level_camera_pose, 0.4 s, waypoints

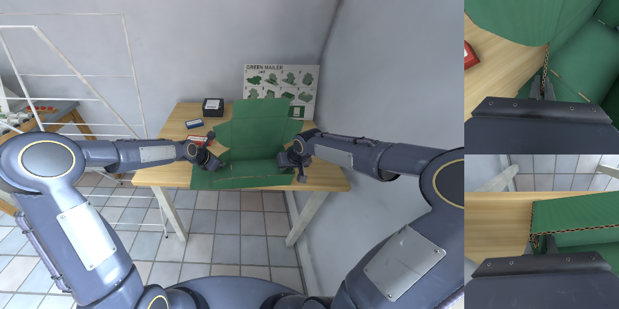R 218 520 465, -3 93 36, -100 -1 -5, 15. L -45 528 506, 50 74 45, 67 1 -74, 4. Base. Camera 1346, 0 69 73, 100 0 0
R555630366497593536400499495015 L489632377550574545567501426004 B500500500

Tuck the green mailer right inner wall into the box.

R557630366499593536400501495006 L486636377547576545568501427005
